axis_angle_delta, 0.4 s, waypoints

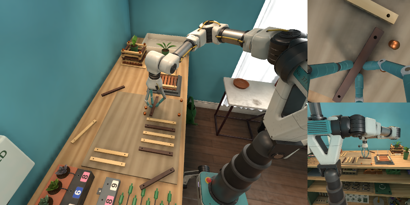R 511 -259 26, 0 0 -100, 99 -15 0, 18, tips 0 -18 199, 12 8 198, -12 8 198. Base. Camera 461 407 721, 5 -70 -71, -99 -10 3

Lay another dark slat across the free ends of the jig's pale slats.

position: -1.2 -2.6 6.8; rotation: 0.14 0.79 0.59 0.8; gripper: 0.1; thumb: 0.0 0.7 -0.1; index: -0.5 -0.5 -0.2; middle: 0.5 -0.4 -0.1
base: 0.0 0.0 0.0
